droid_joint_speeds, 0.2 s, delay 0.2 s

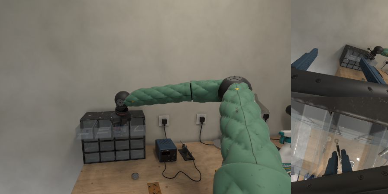R joints -19 112 17 106 -83 67 41, 713 -623 14, 30 -9 -95, -27 -96 0, 11. L joints 55 21 -20 128 -128 72 24, 696 21 262, 65 -76 -7, -75 -65 11, 110. Torso joints 626. Camera 108 -88 362, 60 -78 -18, -79 -61 0

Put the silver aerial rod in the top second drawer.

[0.04, 0.01, 0.00, -0.02, 0.03, 0.05, 0.02, 1.00, 0.00, 0.00, 0.00, 0.00, 0.00, 0.00, 0.00, 0.00, 0.000]
